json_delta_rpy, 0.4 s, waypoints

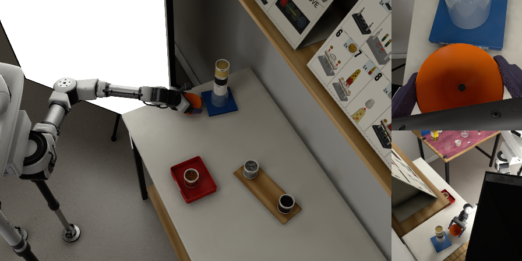R 776 409 48, 56 39 -73, 57 -82 0, 98. Base. Camera 751 -812 1678, 2 55 -83, 100 -2 1

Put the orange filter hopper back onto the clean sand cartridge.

{"arm": {"position": {"x": 0.0, "y": 0.0, "z": 40.0}, "rotation": {"roll": 0.0, "pitch": -0.1, "yaw": 0.0}, "grip": 0.80}, "base": {"forward": -0.6, "left": -0.1, "turn_left": 0.0}}
